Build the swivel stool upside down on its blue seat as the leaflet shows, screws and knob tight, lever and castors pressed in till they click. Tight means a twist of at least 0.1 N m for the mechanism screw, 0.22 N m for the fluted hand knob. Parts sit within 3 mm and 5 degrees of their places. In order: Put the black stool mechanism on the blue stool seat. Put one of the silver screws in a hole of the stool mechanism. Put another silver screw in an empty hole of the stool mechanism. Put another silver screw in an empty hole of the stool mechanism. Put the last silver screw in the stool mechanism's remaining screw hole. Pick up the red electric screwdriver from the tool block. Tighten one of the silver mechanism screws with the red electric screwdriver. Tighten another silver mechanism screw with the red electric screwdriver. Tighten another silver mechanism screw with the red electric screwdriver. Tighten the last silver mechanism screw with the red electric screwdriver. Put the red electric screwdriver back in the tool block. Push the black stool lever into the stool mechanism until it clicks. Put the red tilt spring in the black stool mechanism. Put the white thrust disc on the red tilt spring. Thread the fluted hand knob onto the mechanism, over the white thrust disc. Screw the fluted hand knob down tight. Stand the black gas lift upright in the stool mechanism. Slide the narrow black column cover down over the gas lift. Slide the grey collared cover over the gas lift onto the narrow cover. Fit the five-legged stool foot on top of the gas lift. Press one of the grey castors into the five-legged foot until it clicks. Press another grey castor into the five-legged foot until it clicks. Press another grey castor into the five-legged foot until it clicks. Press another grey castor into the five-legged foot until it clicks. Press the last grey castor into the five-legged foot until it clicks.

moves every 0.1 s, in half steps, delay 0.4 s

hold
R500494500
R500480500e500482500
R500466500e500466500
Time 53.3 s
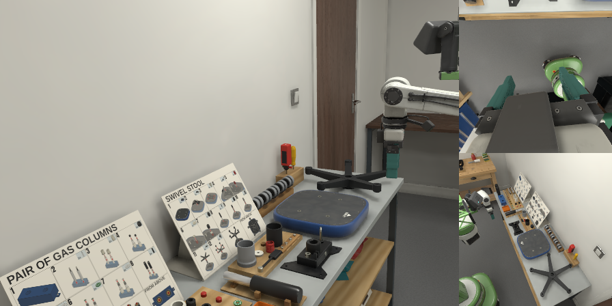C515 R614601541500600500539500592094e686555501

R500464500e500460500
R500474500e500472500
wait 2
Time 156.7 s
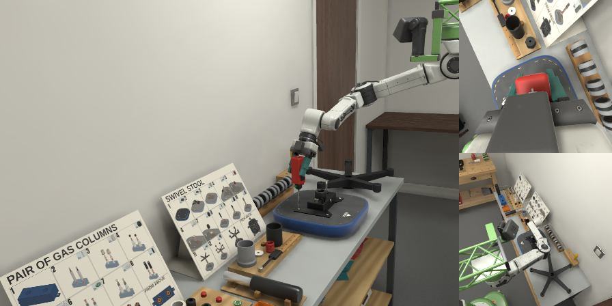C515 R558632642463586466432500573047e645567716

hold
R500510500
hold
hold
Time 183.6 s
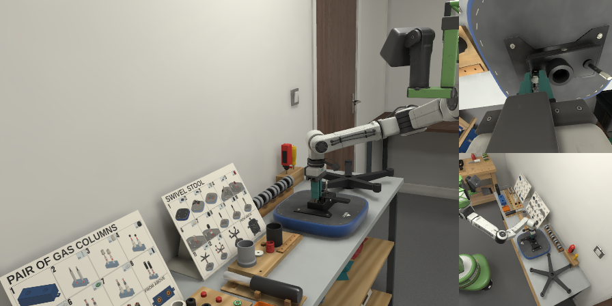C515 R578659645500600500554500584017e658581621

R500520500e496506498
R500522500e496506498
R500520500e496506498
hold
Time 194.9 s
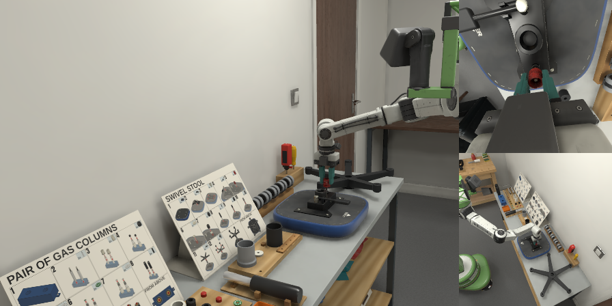C515 R594654669500600500416500554029e662570624

hold
R501502502
R501500502
hold
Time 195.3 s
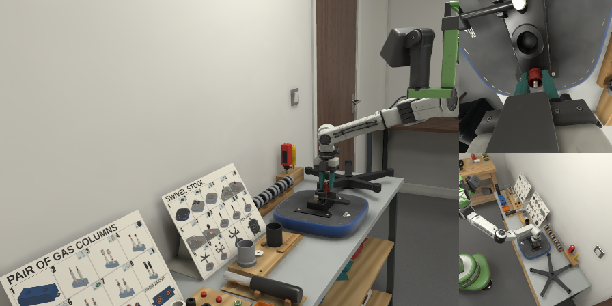C515 R594658669500600500416500554029e662572623

hold
R501500502500500500515
hold
hold
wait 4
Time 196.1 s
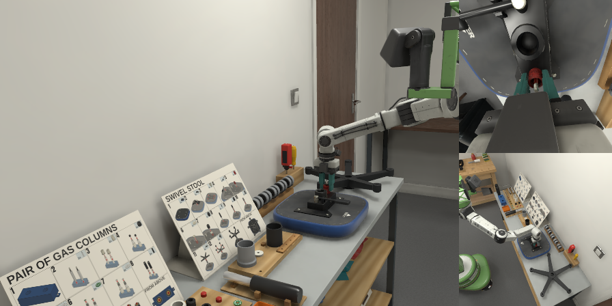C515 R594659669500600500416500553029e661572623

hold
hold
hold
R500462500
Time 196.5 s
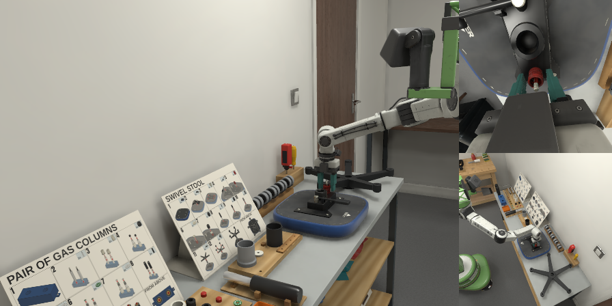C515 R594659669500600500416500554044e661572623

R497426497500500500504
R485422479e512454511
R466446455e497464508
R448476434
R438498422
R433510416
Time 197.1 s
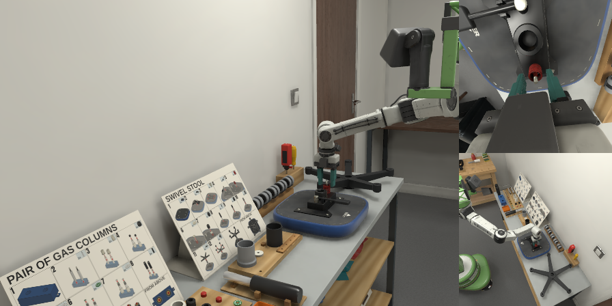C515 R593650668500600500416500554044e664566625

R431512414e456508495
R433512413e451504495
R431510414
R433510413
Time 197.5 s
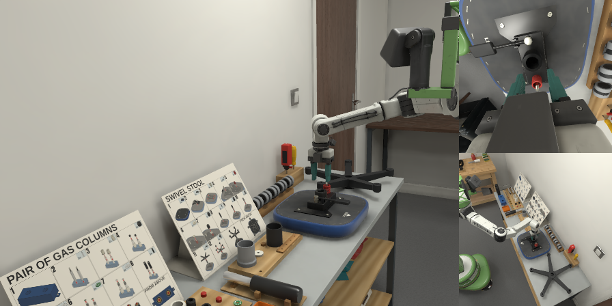C515 R582646654500600500416500554048e659566625

R433510413
R433510416e437512483
R431512414e432510479
R433510416e432508477
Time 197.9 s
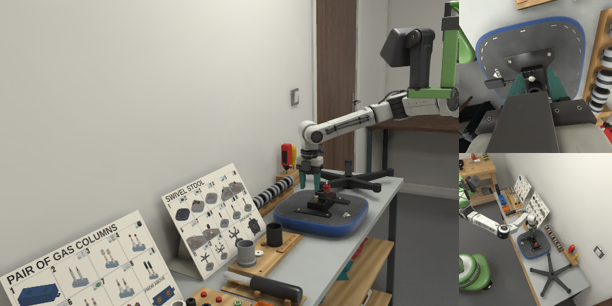C515 R565648634500600500416500554048e648568623

R434510414
R433510416
R431512414
R431510414e425510456
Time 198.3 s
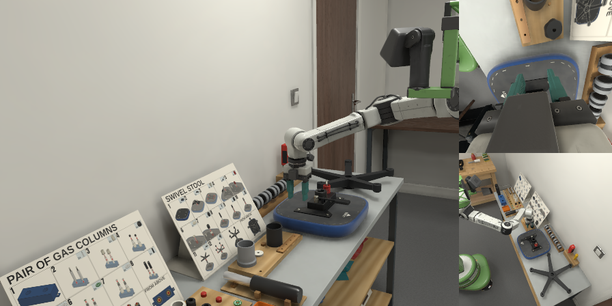C515 R553651618500600500416500554048e634570619

R433510416e425504453
R431516417
R428524422
R425530428
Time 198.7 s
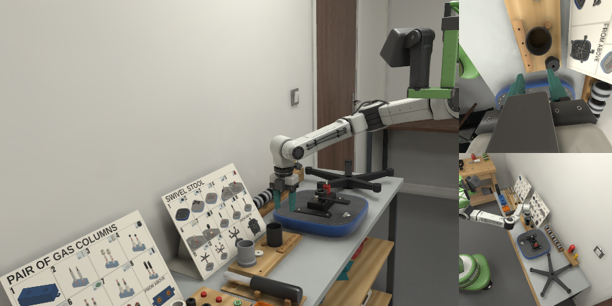C515 R538653600500600500416500554048e619573611

R428532435
R455522460
R483506486
hold
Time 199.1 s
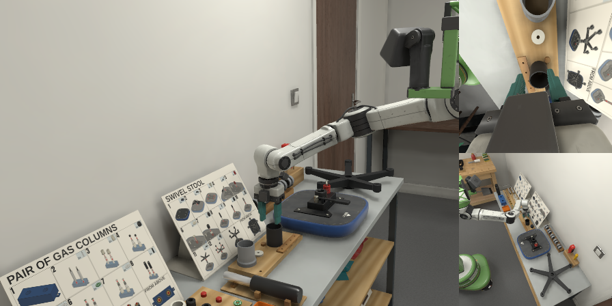C515 R523657583500600500416500554048e602577597

hold
hold
R500546503e493516482
R500588503e486538462
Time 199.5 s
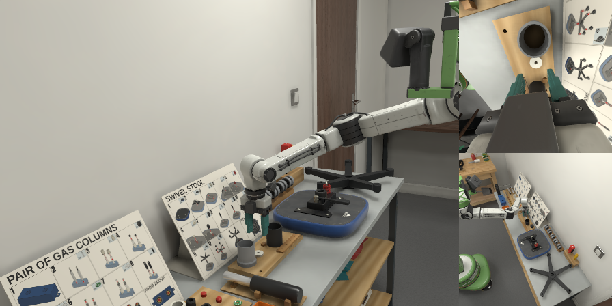C515 R515661576500600500416500554048e597579590

R500586500
R500556500
R498538501
R500534500
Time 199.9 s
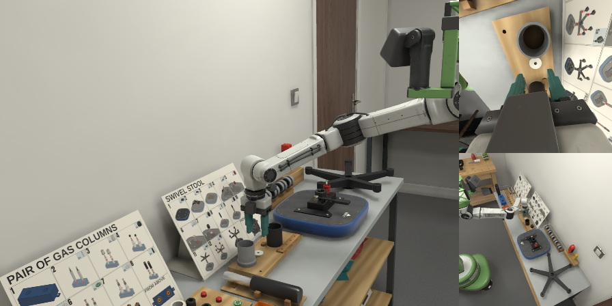C515 R515667577500600500416500554048e595582586

R500520500
hold
hold
R501498502500500500460
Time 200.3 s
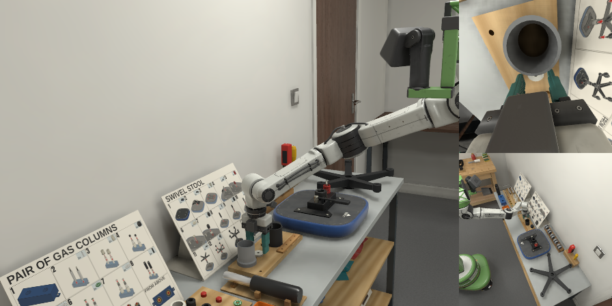C515 R515679577500600500416500554048e594588581

R501498502500500500460
R500498500500500500460
hold
hold
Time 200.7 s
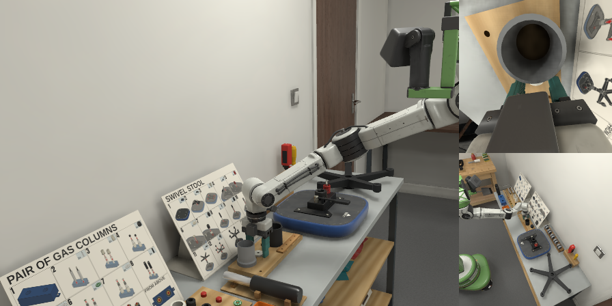C515 R515681577500600500416500553048e594588580

R500500500500500500460
hold
hold
hold
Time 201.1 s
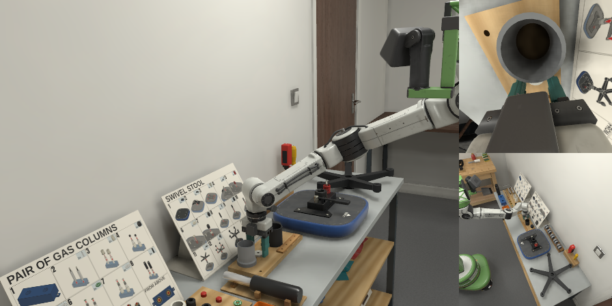C515 R515681577500600500415500553036e594588580

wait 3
R500472500
R500442500
R501412502e509452547
R503400500e509444547
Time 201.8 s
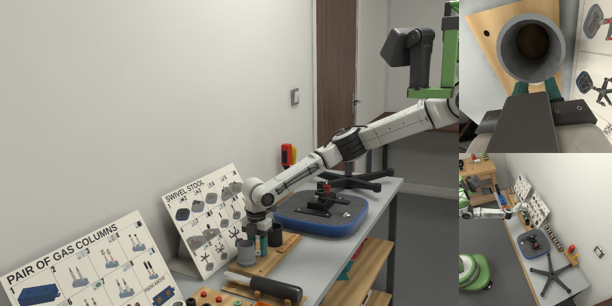C515 R515681577500600500415500553035e594588580

R503390503e509442545
R508394509e514446544
R525410532e529452552
R545432556e548464562
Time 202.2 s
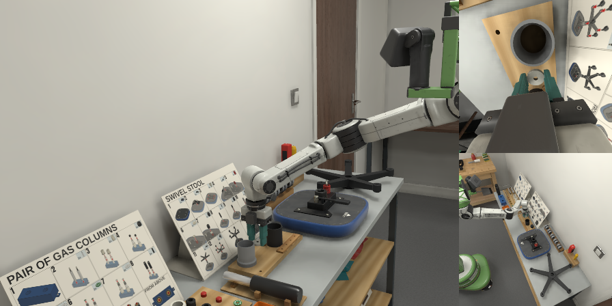C515 R515665577500600500415499553035e596580589

R560462575e563480564
R566486583e569492559
R567496587e570494553
R567498587e570494548
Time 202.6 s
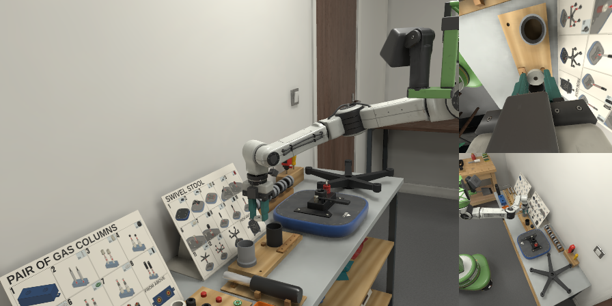C515 R520646583499600500416499554035e603570600

R569498586e572494544
R569496586e571492539
R569496586
R567498587
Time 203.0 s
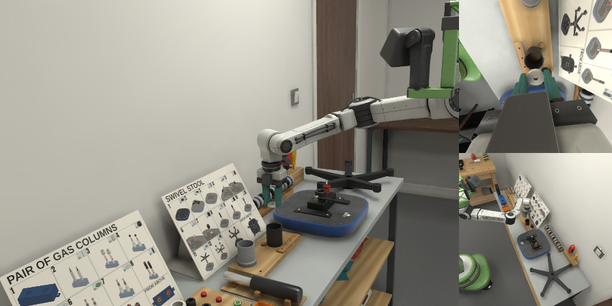C515 R536644603500600500415500553035e618568612

R567498587
R567498587e564490522
R569498586e561488519
R569496586e556490515
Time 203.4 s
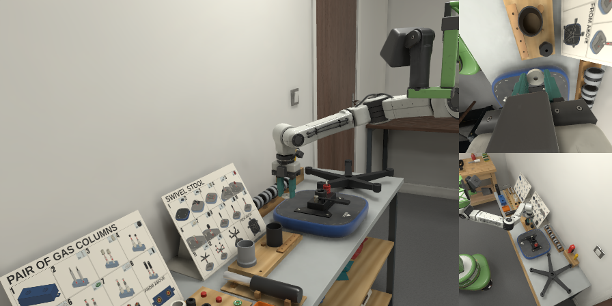C515 R548644619500600500415500553035e633567619

R567496587e553492512
R567498587e550492509
R569498586
R572500580
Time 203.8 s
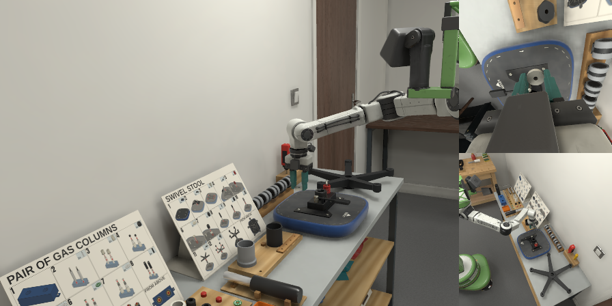C515 R563643637500600500415500553035e646566623

R582512567
R583520550e559504502
R556514528
hold
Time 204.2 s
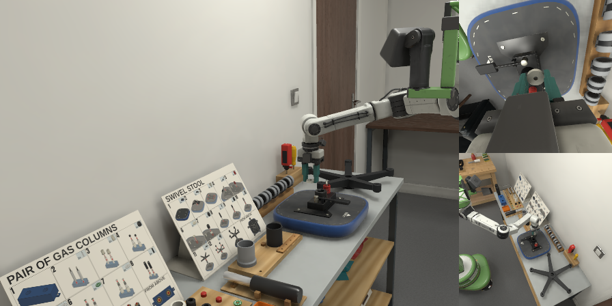C515 R580643657500600500415500553035e656565625

R502500499
hold
hold
R509500513
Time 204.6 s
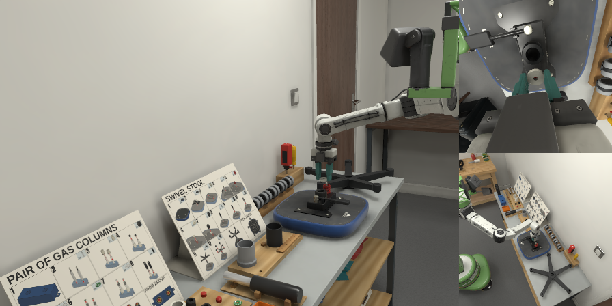C515 R589646662500600500415500553035e664566625

R516502528
R519504531
R515504524
R510506515
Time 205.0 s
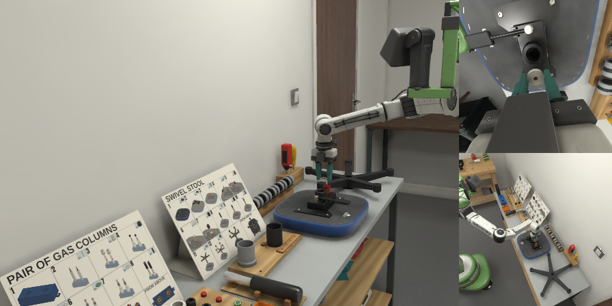C515 R590646663500600500415500553035e664566625

R504510507
R501510502
R500510500
R500508500
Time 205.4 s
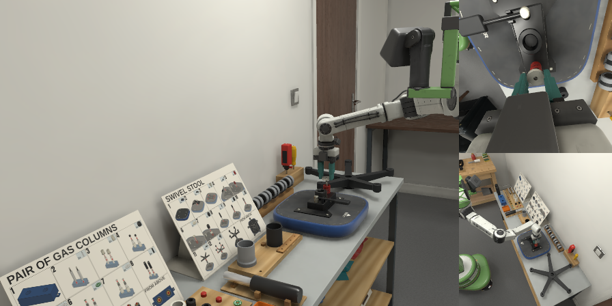C515 R593647668500600500415500553035e664567625

R499508498
hold
hold
hold
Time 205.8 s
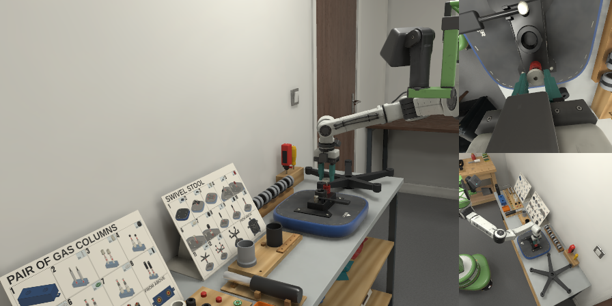C515 R593649669500600500415500553035e664568624

R502510499
R502520499
R500520500
R500512500
hold
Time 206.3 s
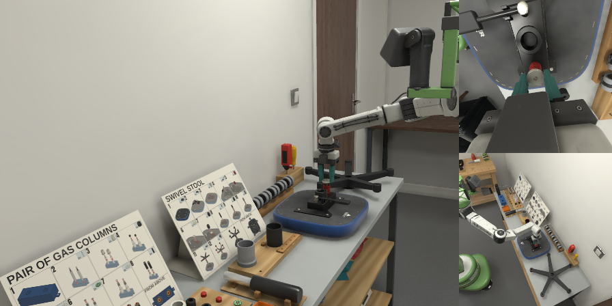C515 R593650669500600500415500553035e664569624

R500502500
hold
hold
R500500500500500500513
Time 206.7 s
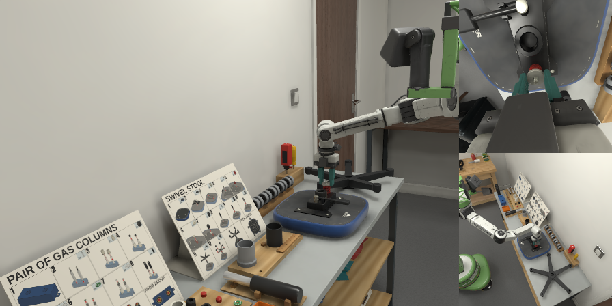C515 R593654668500600500415500553035e663571624

hold
hold
hold
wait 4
R497462497500500500510e510472505
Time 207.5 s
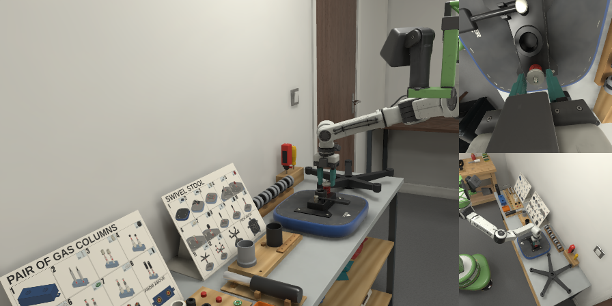C515 R593654669500600500415500553048e663571624

R491432489e511456509
R464446468e494468505
R438486443e470496499
R422510428e452510496
R422516428e447512493
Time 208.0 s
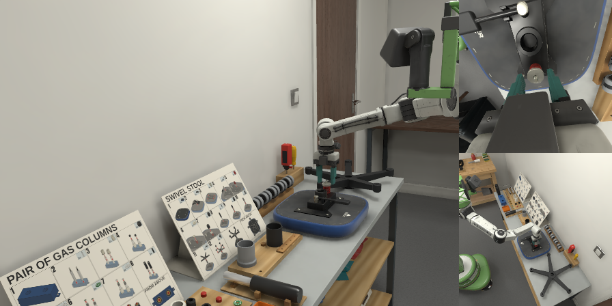C515 R592647668500600500415500553048e664566625

R422520428e444516490
R420520426e441518487
R420520426e434516485
R419520427e433514481
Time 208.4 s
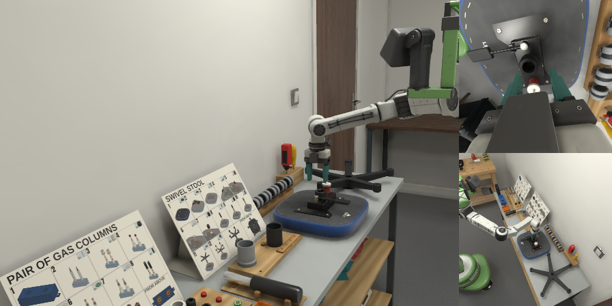C515 R578646655500600500415500553058e656567624

R420520429e428516478
R422520428e430516474
R422524428e427518468
R421528430e425520462
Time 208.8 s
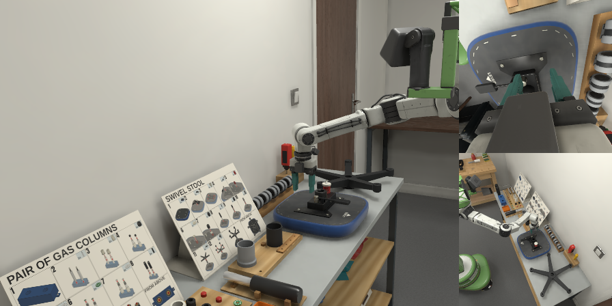C515 R561651639500600500415500553058e642570621

R421532433e421522454
R427534439e426522451
R453522461
hold
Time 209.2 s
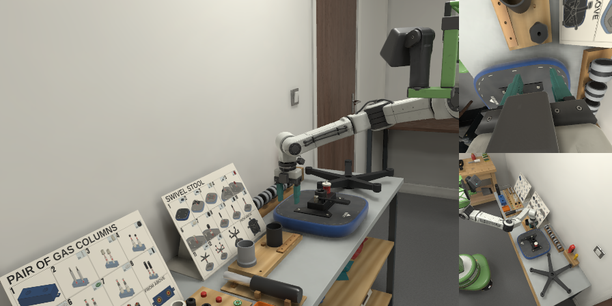C515 R544656624500600500415500553058e626574615

hold
hold
hold
R503542500
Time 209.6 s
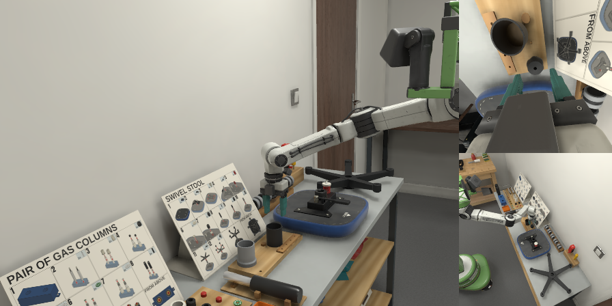C515 R534661616500600500415500553058e615577608

R503582500
R503580497
R503548500
R501534502
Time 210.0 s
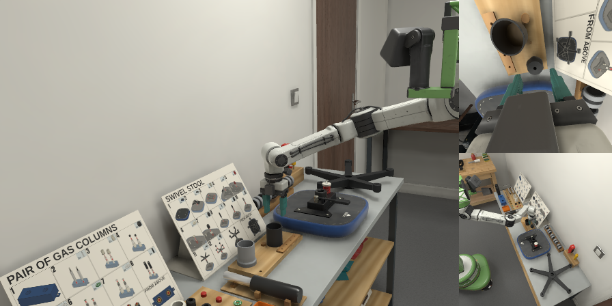C515 R534664616500600500416500554058e615578607

R500532500
R500520500e493504492
hold
hold
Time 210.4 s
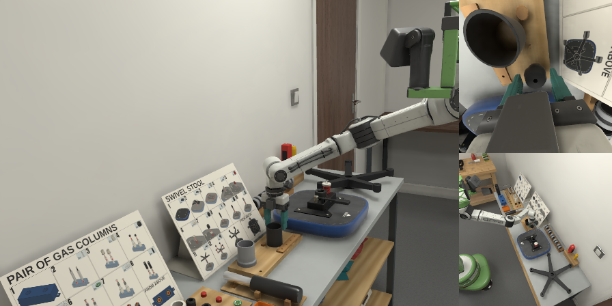C515 R534677616500600500415500553058e613586602

R500498500500500500460
R500498500500500500460
R500498500500500500460
hold
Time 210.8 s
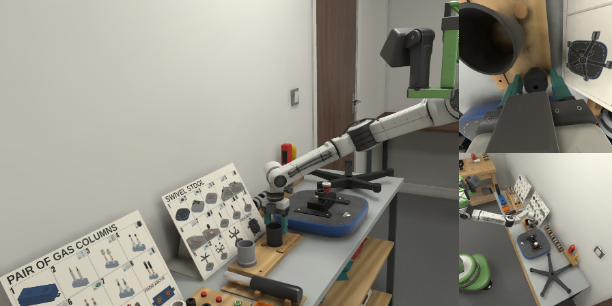C515 R534679616500600500415500553058e612586601

R500498500500500500460
R500500500500500500490
R500498500500500500490
R499498498500500500490
hold
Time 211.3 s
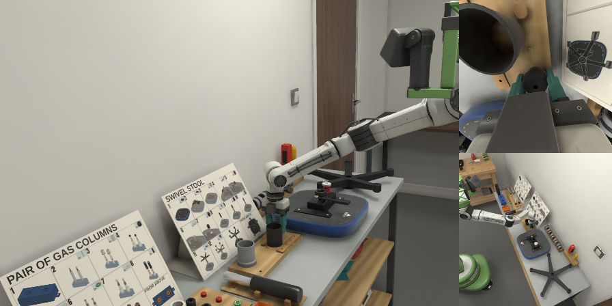C515 R534679616500600500415500553046e612586601

R500500500
hold
hold
hold
hold
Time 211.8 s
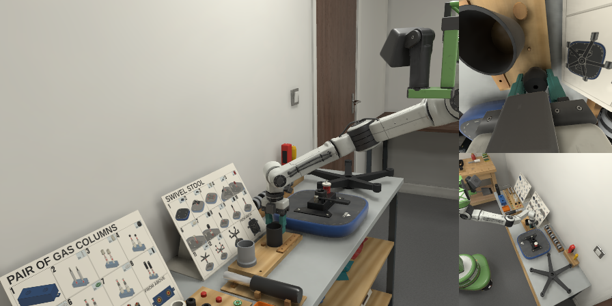C515 R534679616500600500415500553045e612586600

R502472499
R502440499
R500410503
R500398500e521444537
R504390502500498500500e520436538
R512392508500494500500e524438537
R533412527499484498500
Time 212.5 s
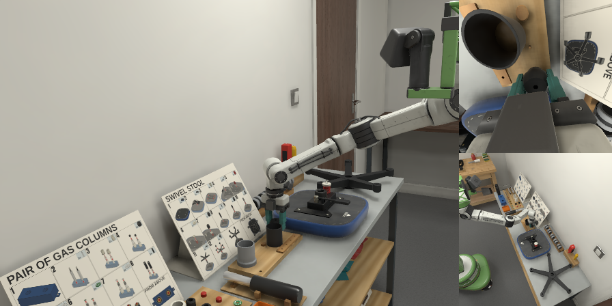C515 R534669616500600500415500553045e615581605

R556434547499474498500
R572464559499466498500
R578484562500464500500e574484534
R580496563500462500500e573486530
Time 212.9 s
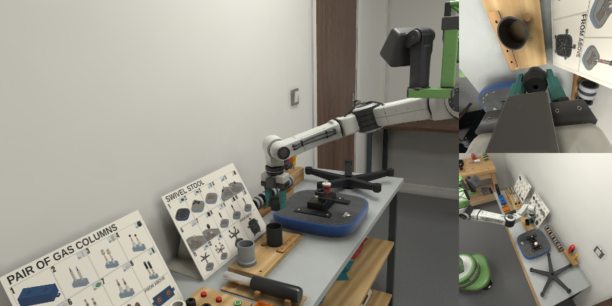C515 R536649617499600501414499551045e621569614

R582496564500462500500e575486525
R582496564499462498500e571488521
R580496566499462498500e567490516
R580496566500462500500e567490513
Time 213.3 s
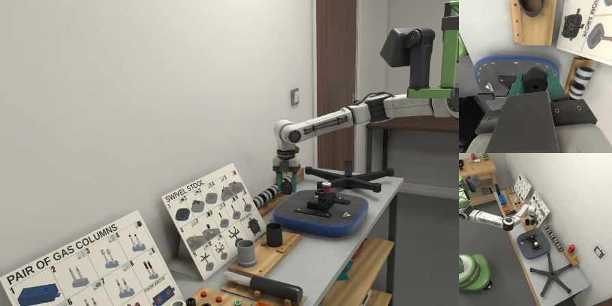C515 R551642630500600500404500528045e637565621

R580496566500462500500e564490510
R582496564500462500500e562492507
R583500563500464500500e562492505
R591510556500474500500e565498502
